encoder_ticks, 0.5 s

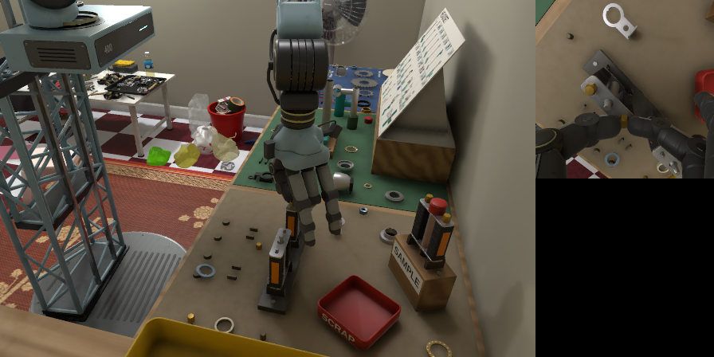R joints -15 65 -54 111 74 50 -28, 610 -263 885, 0 0 -100, 59 -81 0, 6, tips 0 -16 158, 30 95 176, 0 13 160, -30 101 174. Torso joints 621. Base. Camera 634 -916 1359, -10 84 -54, 99 12 0
1878,2789,1433,3307,2895,2615,1732,6,0,-16,158,30,95,176,0,13,160,-30,101,174,621,0,0,2048

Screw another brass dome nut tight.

1883,2783,1441,3308,2888,2606,1664,8,0,-18,158,30,96,177,0,14,160,-30,100,174,621,0,0,2048
